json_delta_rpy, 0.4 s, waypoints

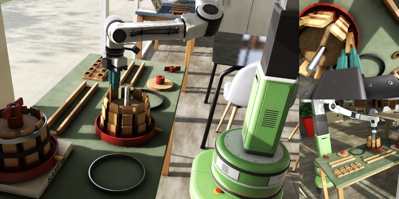R 590 434 161, 1 0 -100, 79 -61 0, 8. Base. Camera 290 1507 692, 13 -88 -47, -98 -18 7

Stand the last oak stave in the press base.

{"arm": {"position": {"x": 0.7, "y": 0.0, "z": -24.8}, "rotation": {"roll": 0.1, "pitch": 0.0, "yaw": 0.0}, "grip": 0.00}, "base": {"forward": 0.0, "left": -0.1, "turn_left": 0.0}}
